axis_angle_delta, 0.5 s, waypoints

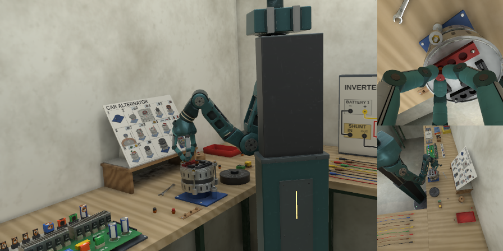R 75 360 165, -3 0 -100, -33 -94 1, 7, tips 0 -11 152, 11 6 151, -11 6 152. Base. Camera -1363 408 552, 98 -5 -18, -6 -100 -6

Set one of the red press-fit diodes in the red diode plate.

position: 0.1 0.0 -0.6; rotation: 0.30 0.93 -0.23 0.2; gripper: 0.0; thumb: 0.0 1.0 -0.4; index: -1.1 -0.8 -0.6; middle: 1.2 -1.0 -0.8
base: 0.0 0.0 0.0
